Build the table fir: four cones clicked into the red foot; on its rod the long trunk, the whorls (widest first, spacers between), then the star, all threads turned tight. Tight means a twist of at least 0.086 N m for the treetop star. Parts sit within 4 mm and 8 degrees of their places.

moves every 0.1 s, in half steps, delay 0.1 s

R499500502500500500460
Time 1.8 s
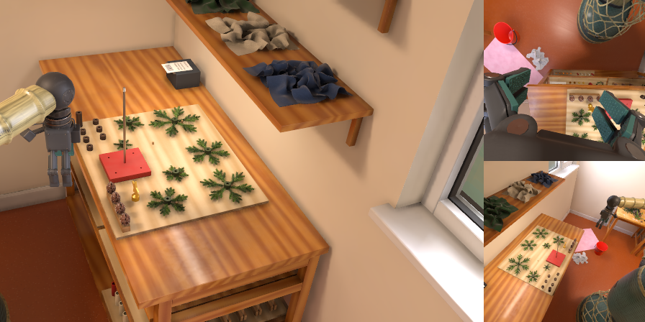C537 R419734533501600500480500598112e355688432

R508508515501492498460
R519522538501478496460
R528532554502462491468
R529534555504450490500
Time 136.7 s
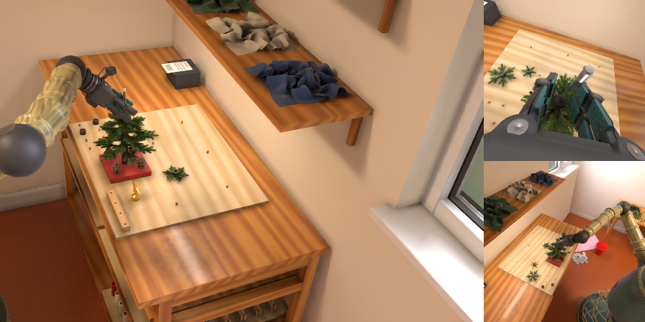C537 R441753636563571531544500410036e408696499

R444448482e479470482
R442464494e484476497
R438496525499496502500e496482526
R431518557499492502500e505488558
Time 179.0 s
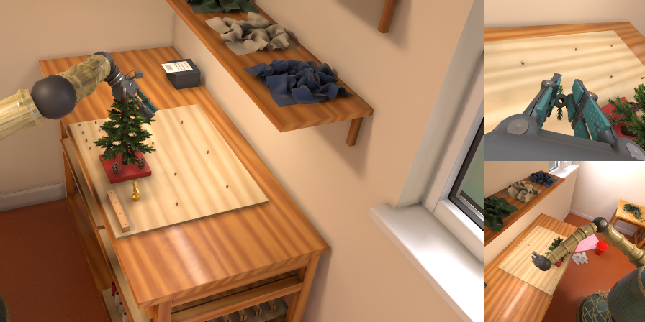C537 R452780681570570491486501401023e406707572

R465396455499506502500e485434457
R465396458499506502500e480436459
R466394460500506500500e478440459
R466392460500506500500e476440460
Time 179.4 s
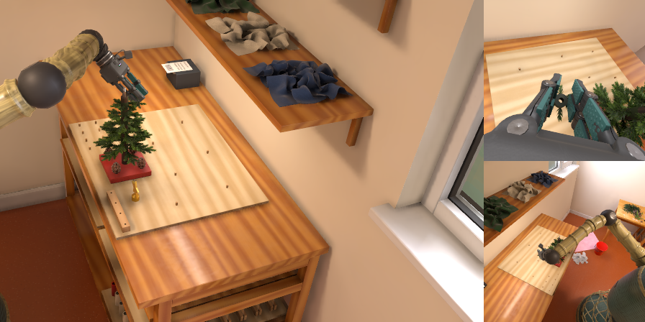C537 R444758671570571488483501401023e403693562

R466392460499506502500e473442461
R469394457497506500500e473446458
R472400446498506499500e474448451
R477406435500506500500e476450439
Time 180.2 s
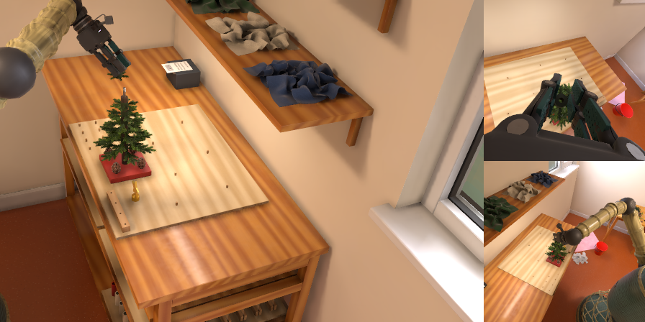C537 R435719645569571483475501403023e394671537

R503500476
hold
hold
hold
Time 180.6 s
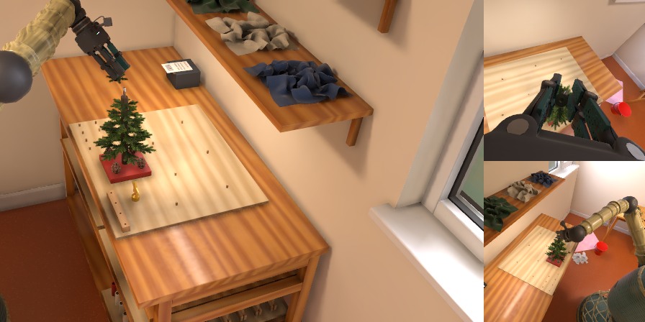C537 R435719640569570482474500403023e394670531

R513502488
R528504477
R530506475
R523510483499500502500
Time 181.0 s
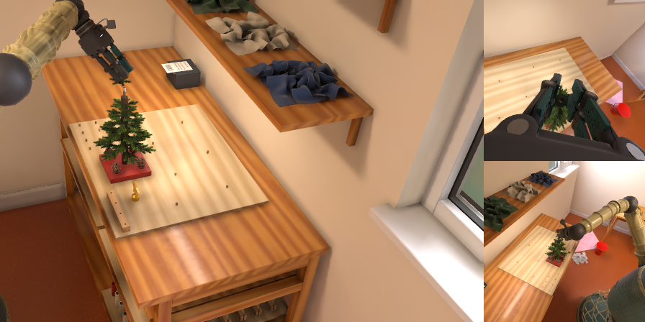C537 R439720637569571482474500403023e394671528

R512510492e509510492
R505510497e508510497
R501512498
R498512499
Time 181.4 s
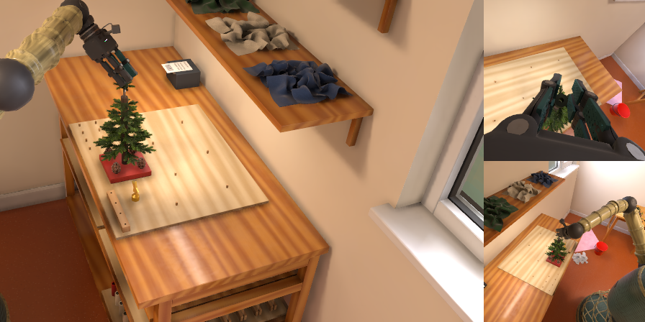C537 R441722635568571481474500403023e396673526

R499508502
hold
hold
hold
R497514500
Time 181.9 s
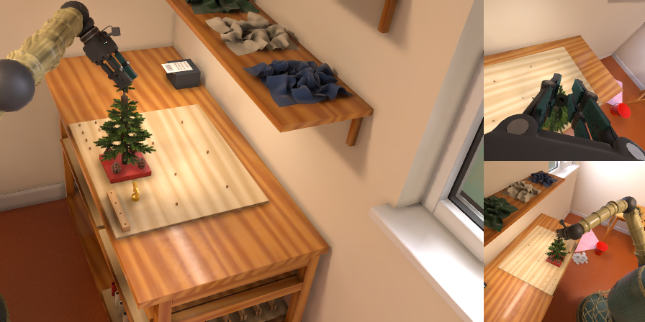C537 R441724635568571481474500403023e396673526

R500530500
R500534500e511514502
R499526502e510514501
R498516499e506508500
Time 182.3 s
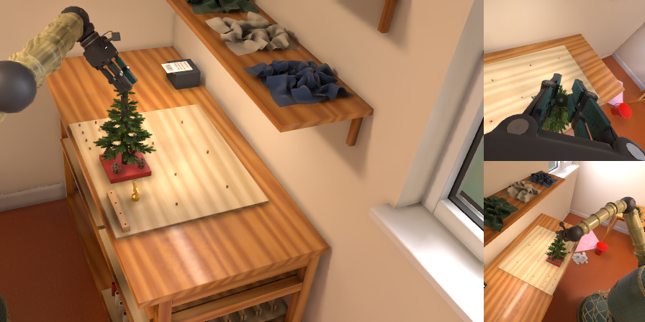C537 R441728635568571481474500403023e397675527

hold
hold
R499498502
hold
hold
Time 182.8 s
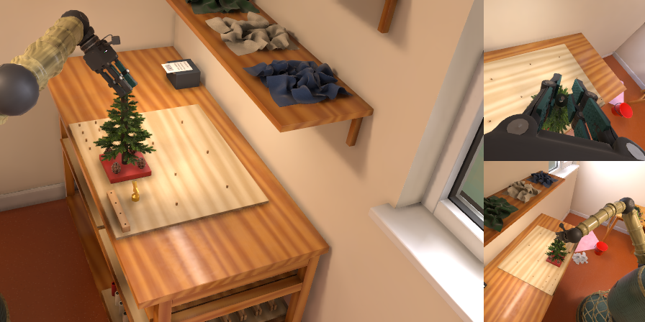C537 R441731635568571481474500403023e398676527

hold
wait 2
R500498500500500500515
hold
hold
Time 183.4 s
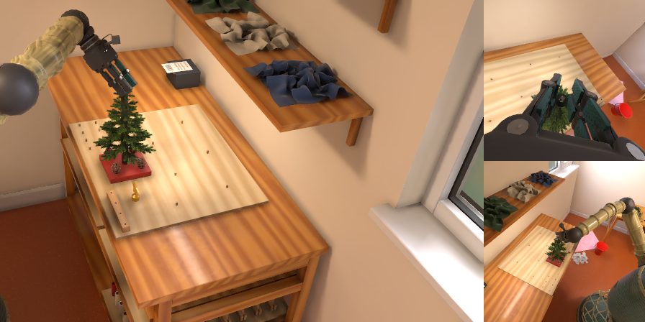C537 R441730635568571481474500403028e398676527

hold
hold
hold
R479478506
R461460511e482478508
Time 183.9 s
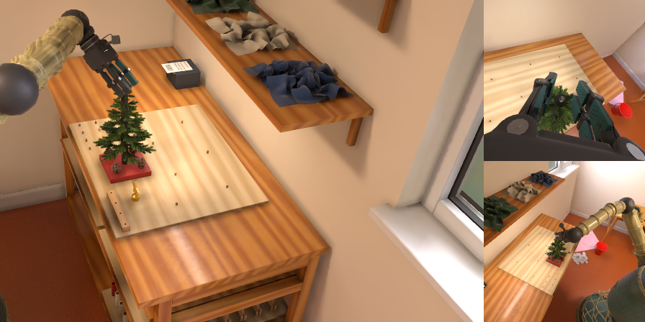C537 R441730635568571481474500403038e398676527

R457456510500502500503e483480507
R469470499502502501503
R487486470503508508500e486484477
R498498439505516515500e479476457
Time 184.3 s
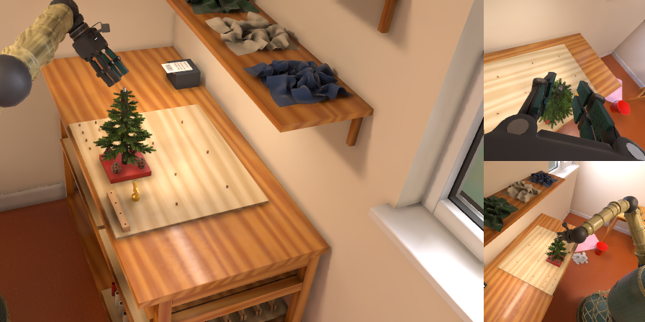C537 R433722636567572481473500404041e394671527

R504512413508522521500
R509530402510528525500
R518558407512532529500e525540426
R523580422515534529500e537556434
